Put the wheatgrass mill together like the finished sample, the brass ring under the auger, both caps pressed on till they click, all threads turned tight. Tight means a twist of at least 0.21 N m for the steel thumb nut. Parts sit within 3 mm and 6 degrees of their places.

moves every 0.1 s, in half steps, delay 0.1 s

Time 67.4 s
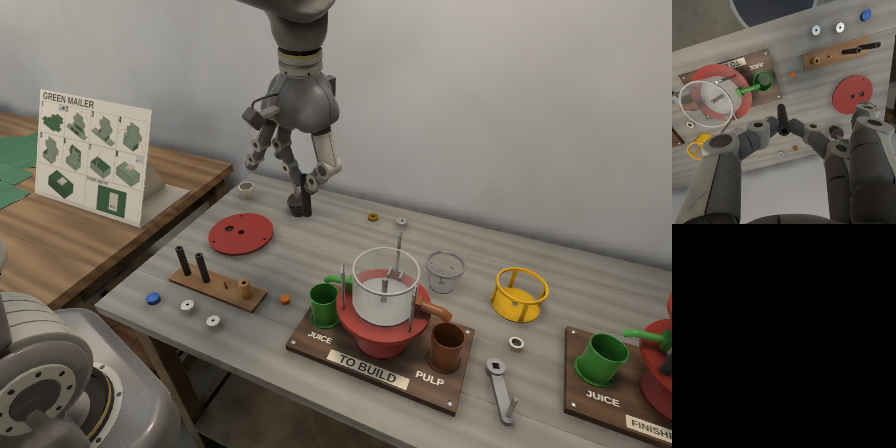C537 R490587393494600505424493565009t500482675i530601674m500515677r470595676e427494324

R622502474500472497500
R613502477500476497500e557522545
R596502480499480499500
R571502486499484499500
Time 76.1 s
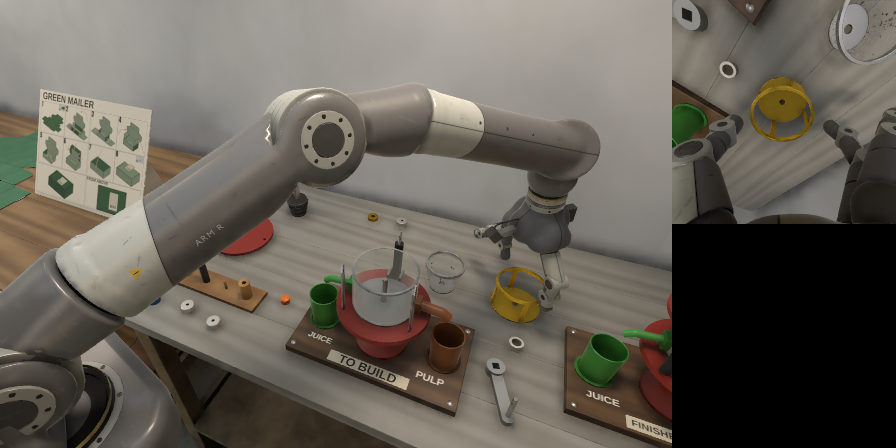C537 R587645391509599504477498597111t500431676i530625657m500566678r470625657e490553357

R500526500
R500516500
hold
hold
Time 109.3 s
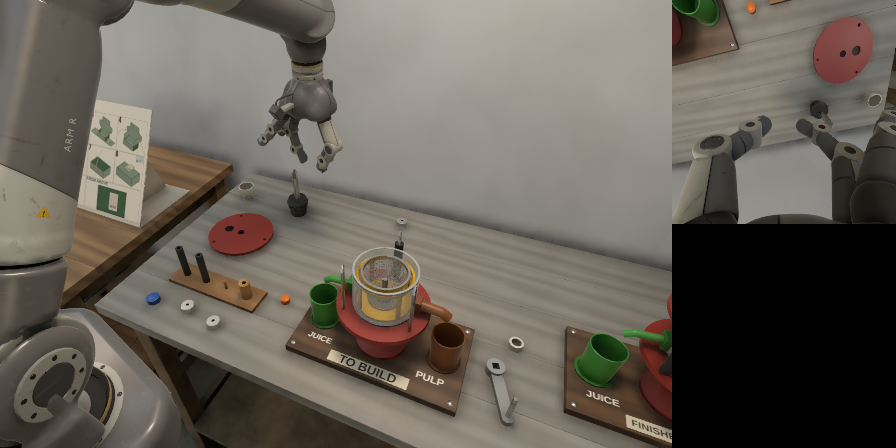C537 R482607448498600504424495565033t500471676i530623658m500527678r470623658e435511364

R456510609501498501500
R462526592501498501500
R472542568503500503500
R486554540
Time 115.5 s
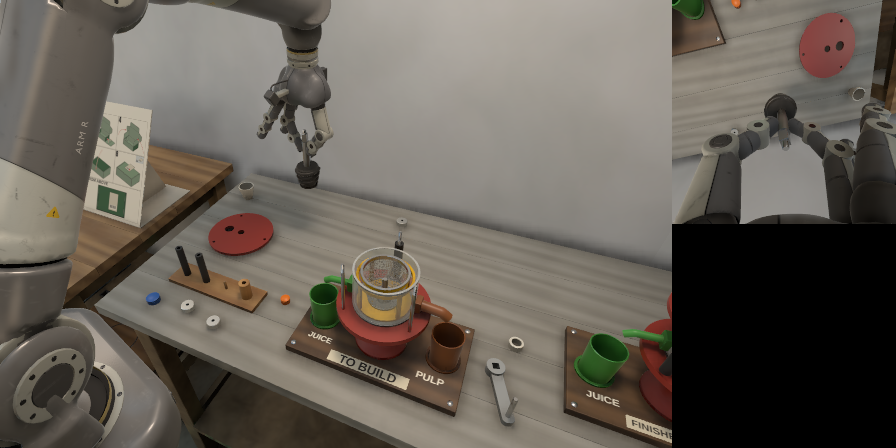C537 R481600450495600506424492565009t500481675i530608671m500514678r470595677e436512365

R548426392e493458431
R551450387
R552474382
R552490380
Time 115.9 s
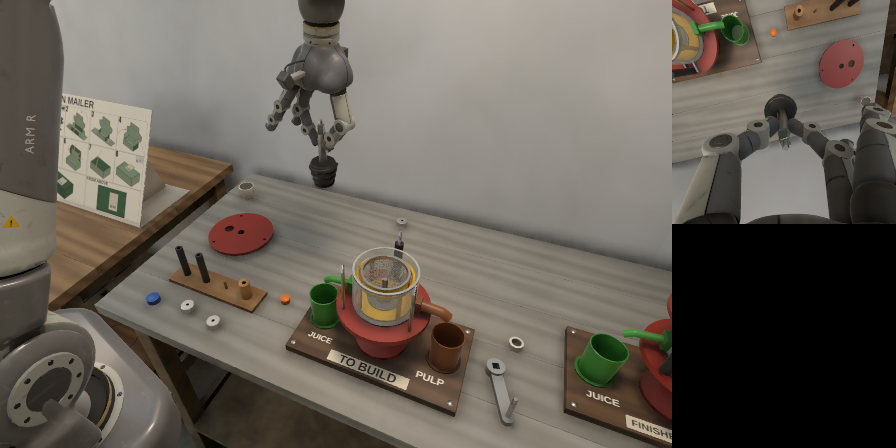C537 R491587426495600506424492564009t500481675i530608671m500514678r470595677e434502348

R552496380
R552500380
R553500381
R553498381
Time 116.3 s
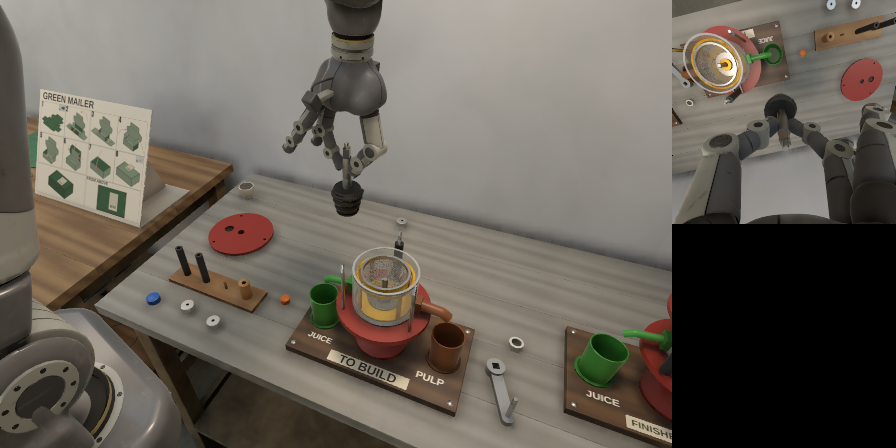C537 R504586397495600506424492564009t500481675i530608671m500514678r470595677e432497332

R551498384
R544502394
R537508412
R525522443
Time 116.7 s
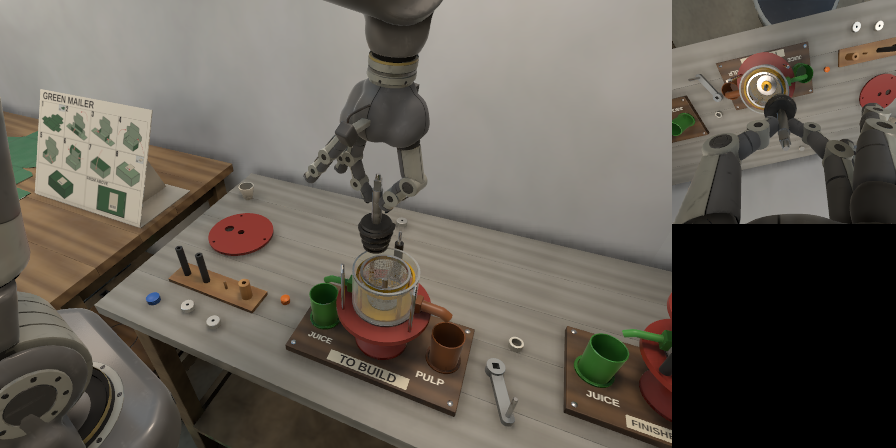C537 R513587376495600505424492564009t500481675i530608671m500514678r470595677e432495326

R514534469
R506532489
R501520499
R500510500
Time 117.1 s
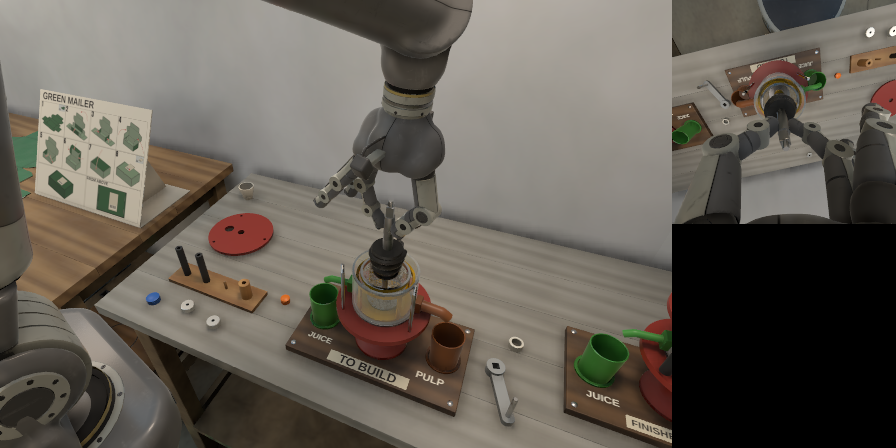C537 R516593369495600505424493565009t500481675i530608671m500514678r470595677e434495326

R500502500
hold
hold
R500500500
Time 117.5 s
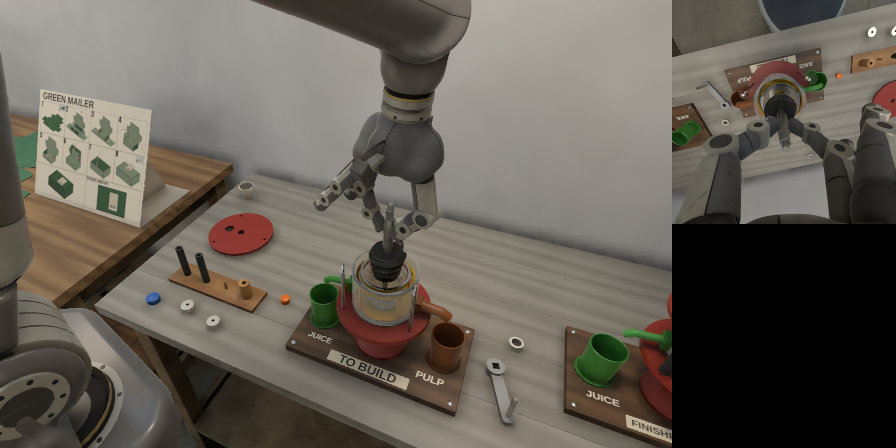C537 R516594369495600505424493565009t500481675i530608671m500514678r470595677e434496326

R500502500
R500504500
R500506500
R500506500
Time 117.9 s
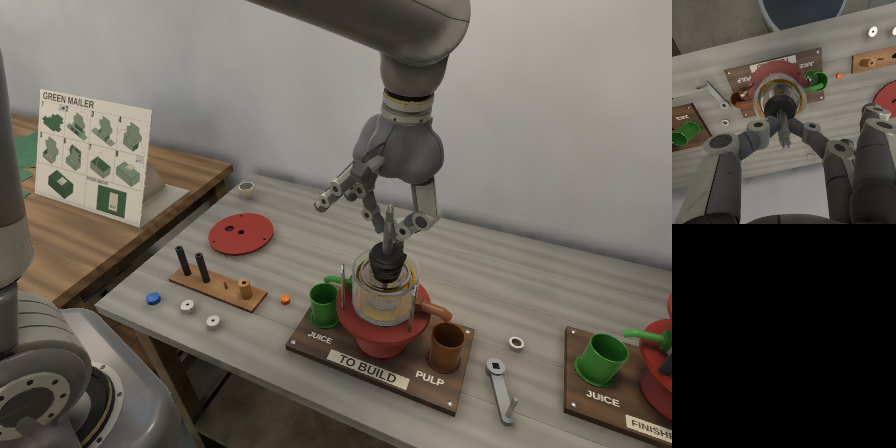C537 R516595369495600505424493565009t500481675i530608671m500514678r470595677e434496326

R500506500
R500506500
R500508500
R499508499
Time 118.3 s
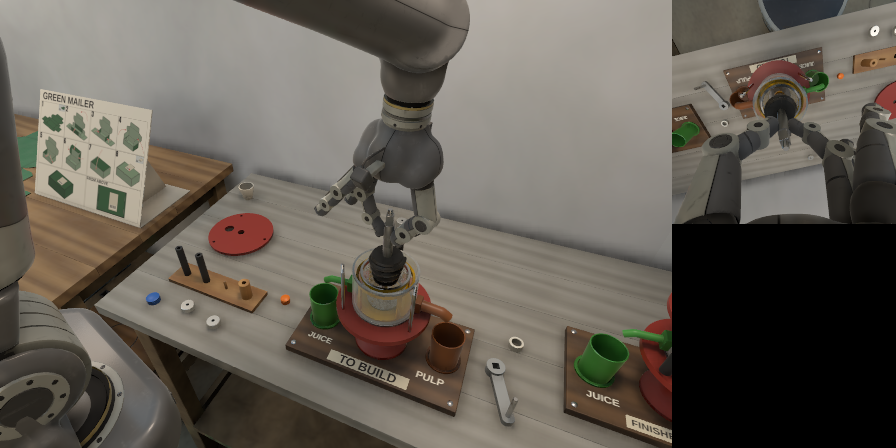C537 R516597369495600505424493565009t500481675i530608671m500514678r470595677e435496327

R499506499
R500506500
R500508500
R500510500
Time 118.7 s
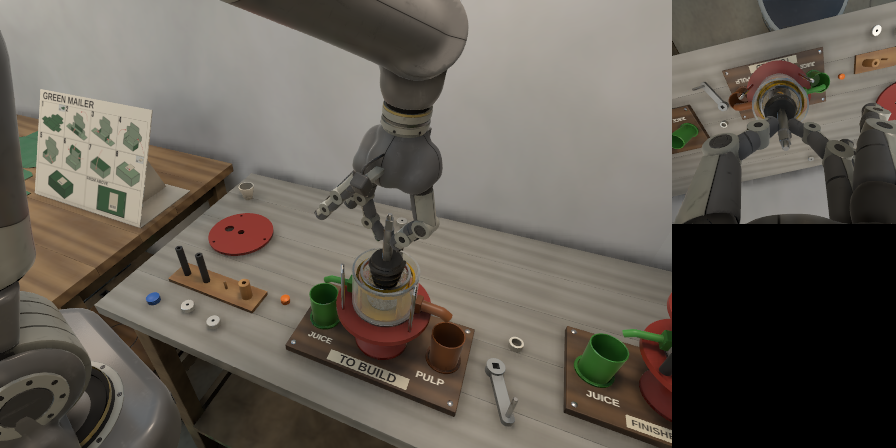C537 R516599369495600505424493565009t500481675i530608671m500514678r470595677e435496327

R500510500
R500510500
R500510500
R500508500
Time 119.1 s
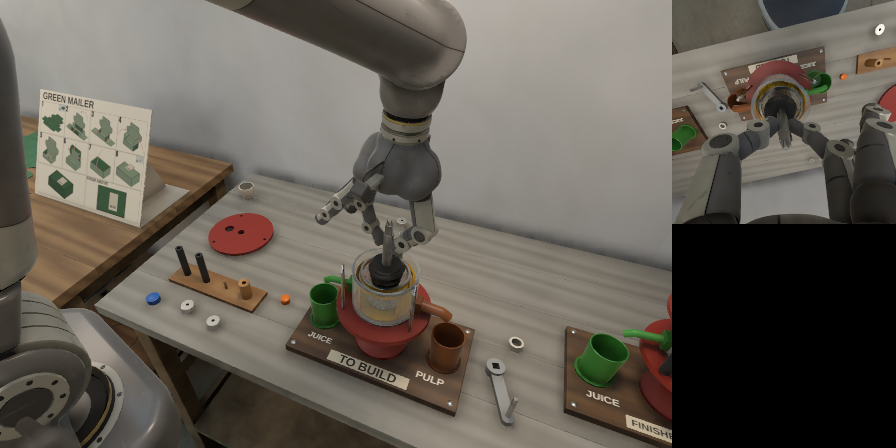C537 R516601369495600505424493565009t500481675i530608671m500514678r470595677e436496328

R500508500
R499510499
R499510499
R500510500
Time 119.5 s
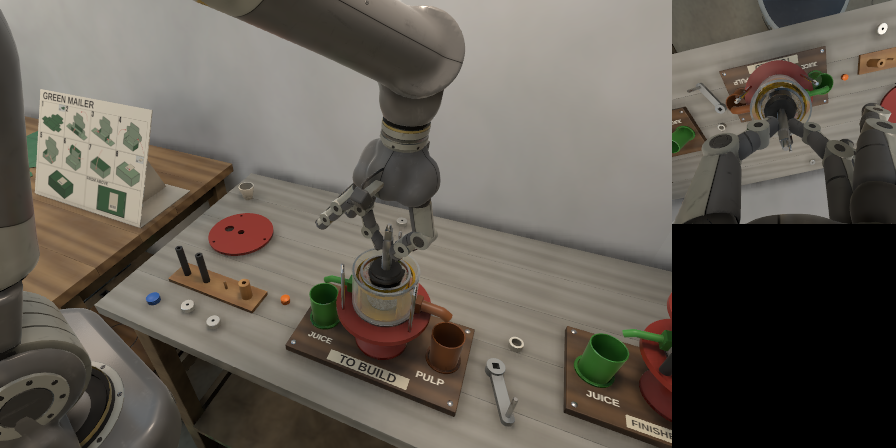C537 R516604369495600505424493565009t500481675i530608671m500514678r470595677e436497328

R500510500
R500508500t500509497m500485494
Rt500501500m500499500
Rt500498500m500501500
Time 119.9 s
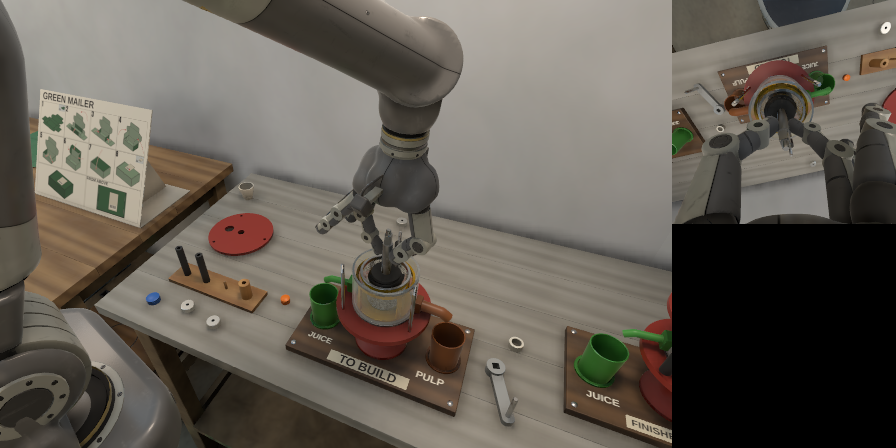C537 R516606369495600505424493565010t500481676i530608671m500514678r470595677e437497329

Rt500497500m500502500
Rt500497499m500503499
Rt500493499i500505497m500508499r500509496
Rt500494500i500509494r500517491
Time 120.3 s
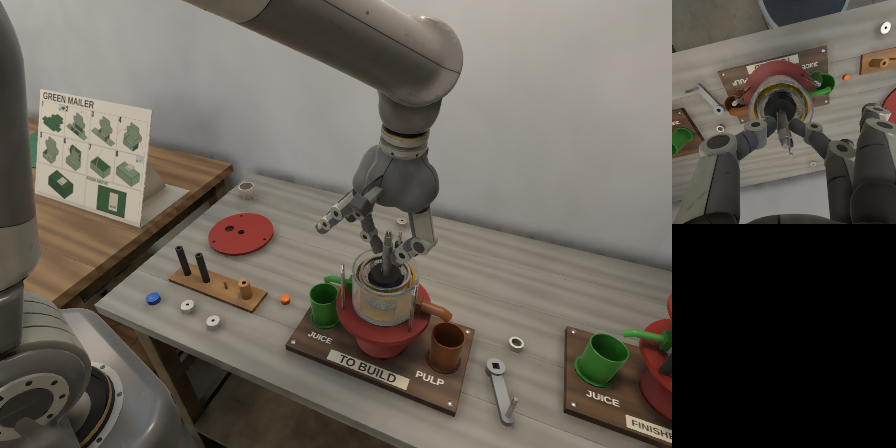C537 R516605369495600505424493565017t500478676i530608671m500518678r470595676e437497329

Rt500497500i500511491r500517490
Ri500510492r500514490
Ri500509492r500512491
Ri500506495r500511491
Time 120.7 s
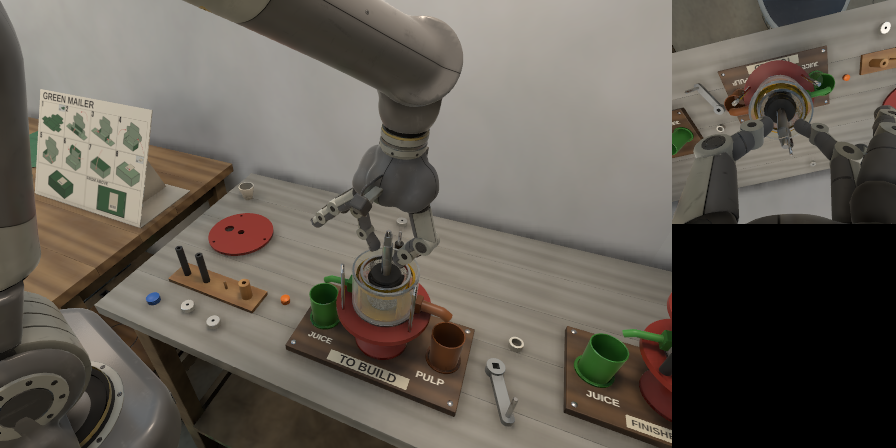C537 R516605369495600505424493565027t500473675i530619662m500524678r470614665e437497329

Rr500508493
Ri500502498
hold
hold
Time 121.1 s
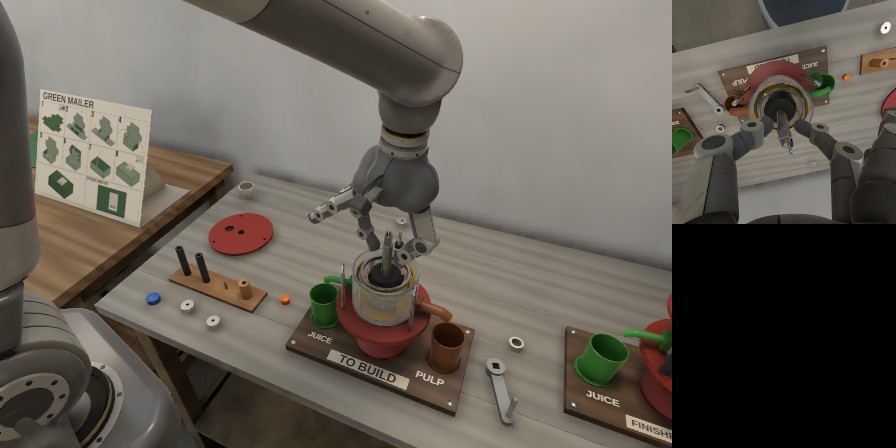C537 R516605369495600505424493565028t500473675i530624658m500524678r470624657e437497329

Rr500501500
hold
R500502500
hold
hold
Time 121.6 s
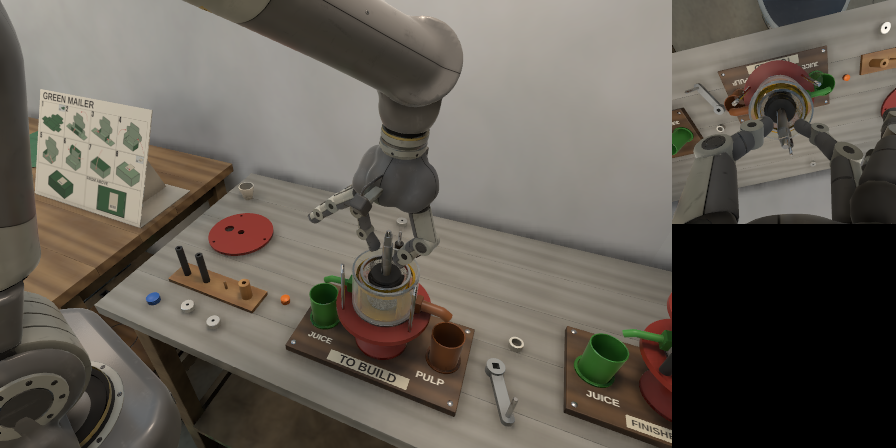C537 R516606369495600505424493565028t500473675i530624657m500524678r470625657e437497329

hold
R500490500
R500476500
R500448500
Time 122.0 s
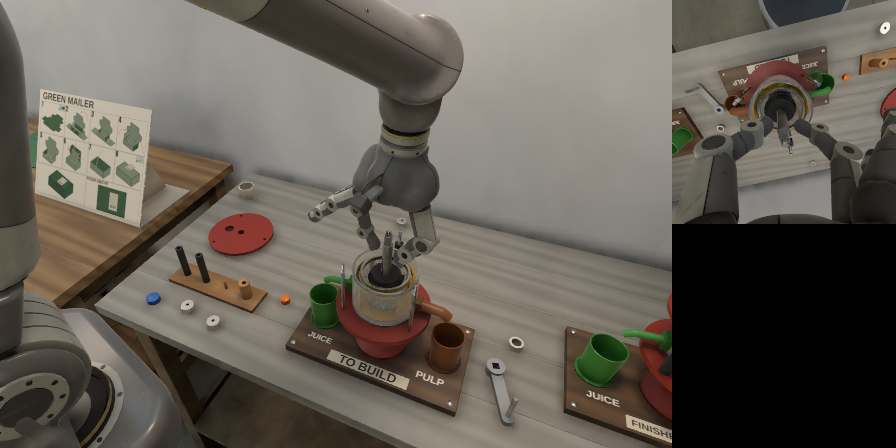C537 R516604369495600505424493565028t500473675i530624657m500524678r470625657e437497329

R499426501t500498500m500502500
R487426507500506500500
R472440514499516501500
R444466526499530501500
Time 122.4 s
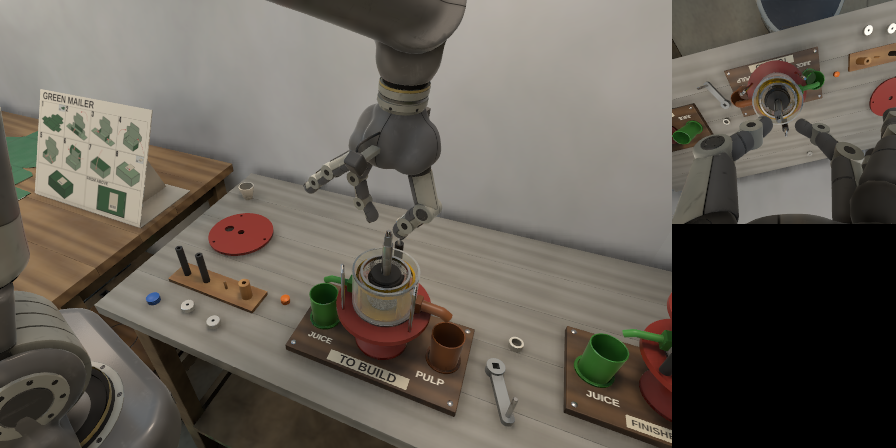C537 R514590370495600505426493567030t500472675i530624657m500526678r470625657e433495325

R417488536500544500500
R400498544500552500500
R395500546499556501500
R395500548499558501500
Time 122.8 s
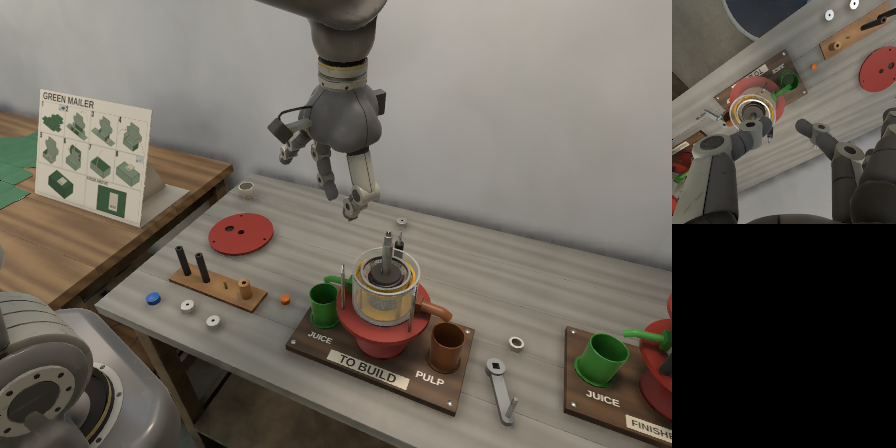C537 R492587380498600506458494591031t500472675i530624657m500526678r470625657e421492315

R393500548501558501500
R394502547501556501500
R398508546501556501500
R401520546501554501500
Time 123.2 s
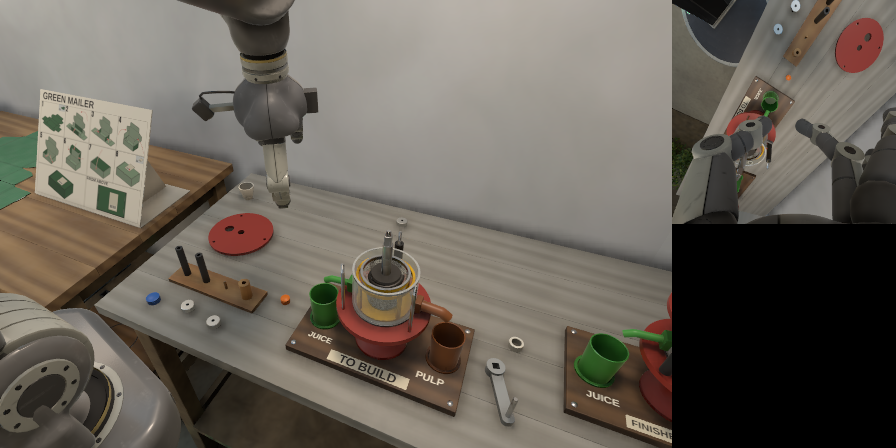C537 R472587389500600507495494600031t500472675i530624657m500526678r470625657e415492309

R400536544501554501500
R403550544501552501500
R405562544501550501500
R408570541501550501500
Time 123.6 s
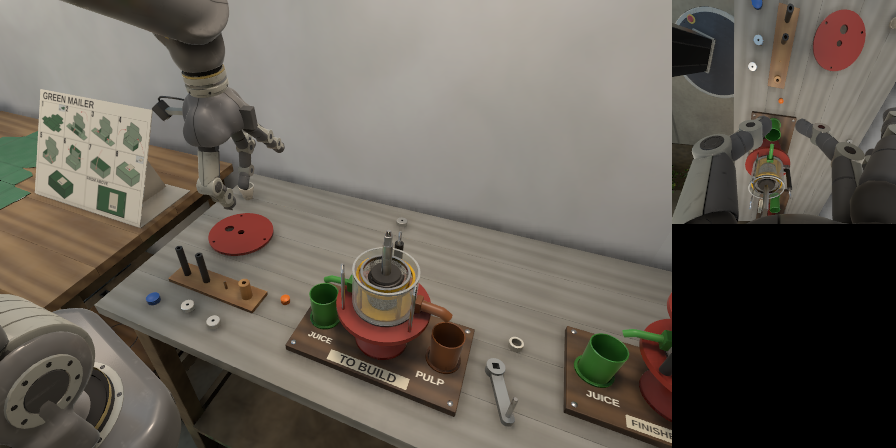C537 R450596399503600506535493594031t500471675i530624657m500526678r470625657e413492309

R410576540501550501500
R410578540501550501500
R422582536501544501500
R436590530501534501500
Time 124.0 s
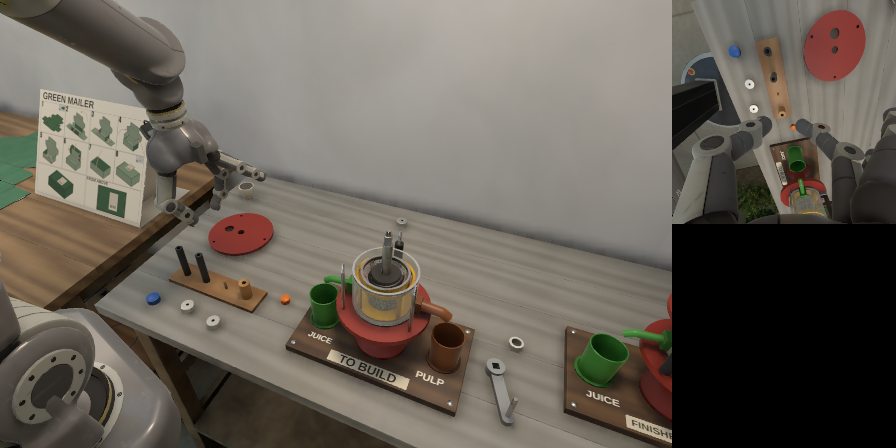C537 R430613408505600504567493574031t500471675i530624657m500526678r470625657e415493319

R458586520501522501500
R480574509501512501500
R496552501
R503528500
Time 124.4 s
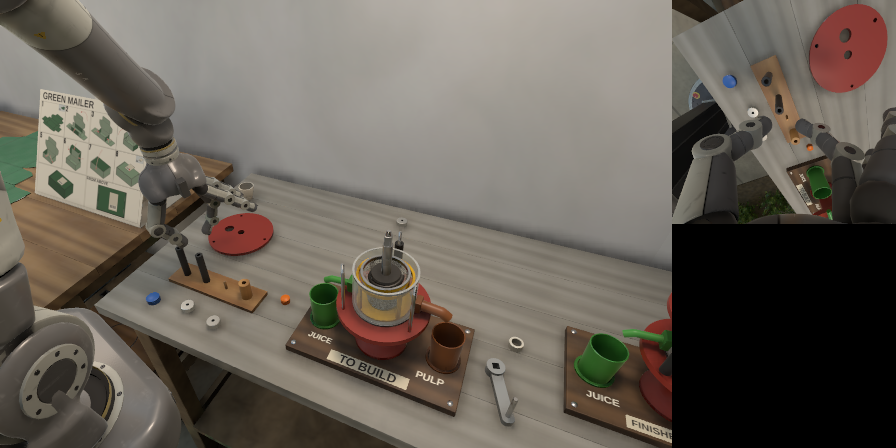C537 R422631411505600503577494564031t500471675i530624657m500526678r470625657e419496336

R503512500
hold
hold
R500500500
R499504499
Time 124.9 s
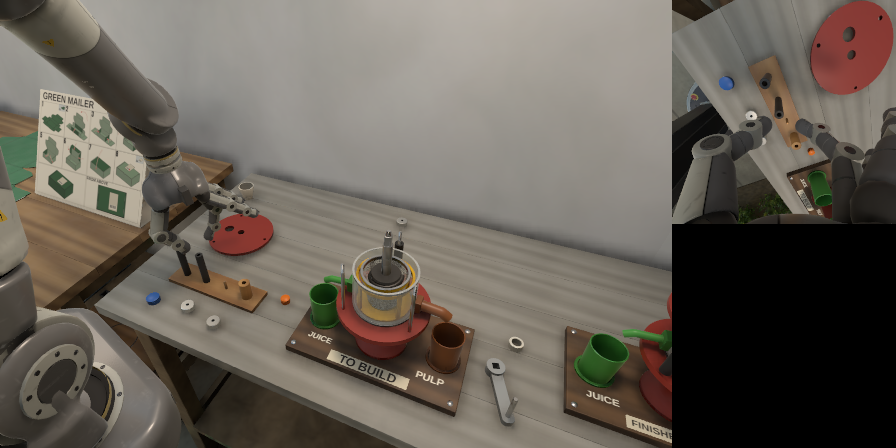C537 R423633411505600504577494564031t500471675i530624657m500526678r470625657e419496337

R497512497
R496524496
R496536496
R497540497
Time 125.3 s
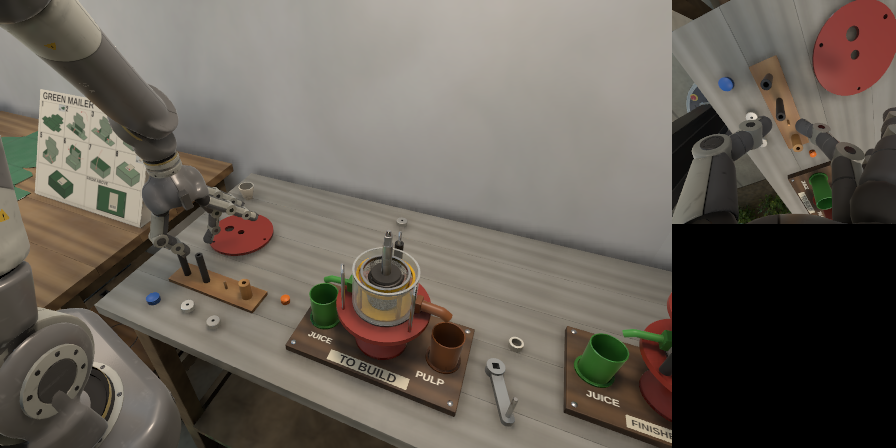C537 R422637411505600504577494564031t500471675i530624657m500526678r470625657e420497340

R499538499
R500528500
R500518500
hold
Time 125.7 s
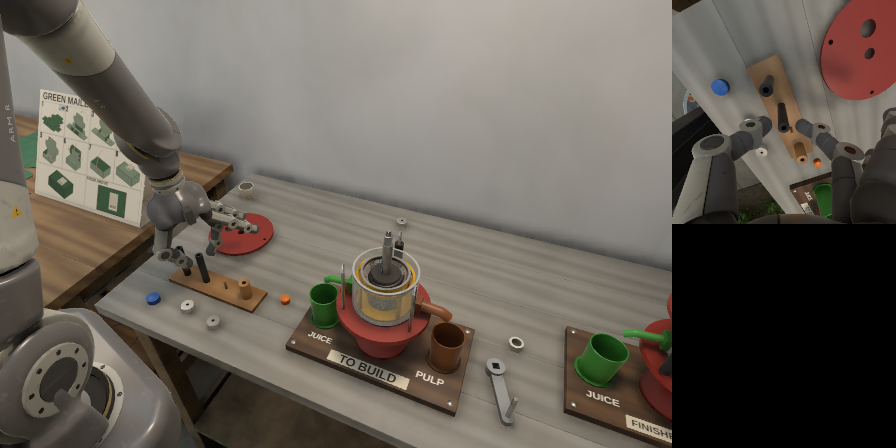C537 R422644411505600504577494564031t500471675i530624657m500526678r470625657e421499345

hold
hold
R500500500t500504500m500496500
hold
